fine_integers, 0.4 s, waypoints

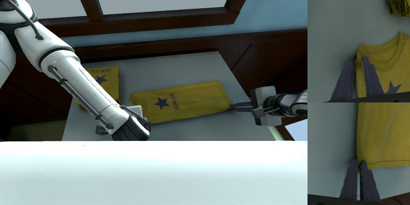R 381 -375 782, 43 5 -90, 89 12 44, 6. L 307 63 783, 43 6 -90, 89 12 43, 18. Base. Head 0 60. Camera 137 0 1256, 50 0 -87, 0 -100 0
38148,-37511,78205,18480,21079,4804,587,30746,6291,78327,18432,21182,4853,1805,0,0,0,-19,10495

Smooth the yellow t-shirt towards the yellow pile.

38479,-37461,78494,18443,21054,4840,1966,31099,6331,78504,18427,21173,4856,1999,-11,1,3,-25,10492
